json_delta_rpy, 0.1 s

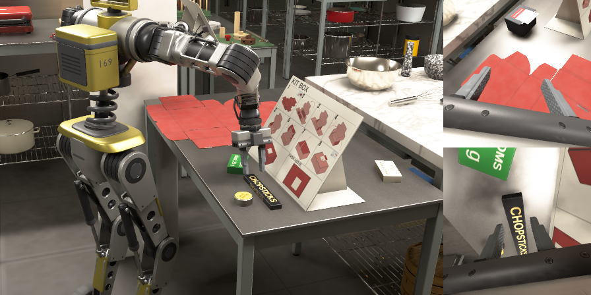R 186 -445 850, -11 -25 -96, 91 -41 0, 44. L 541 4 1012, 28 -75 -60, -92 -5 -38, 87. Base. Camera -1051 -1400 1583, 69 61 -39, 67 -74 2

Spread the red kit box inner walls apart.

{"right": {"position": {"x": 6.5, "y": 10.5, "z": 0.7}, "rotation": {"roll": 0.3, "pitch": -0.2, "yaw": 4.0}, "grip": 0.38}, "left": {"position": {"x": 5.5, "y": 15.6, "z": -12.1}, "rotation": {"roll": 3.6, "pitch": -0.5, "yaw": -1.9}, "grip": 0.67}}
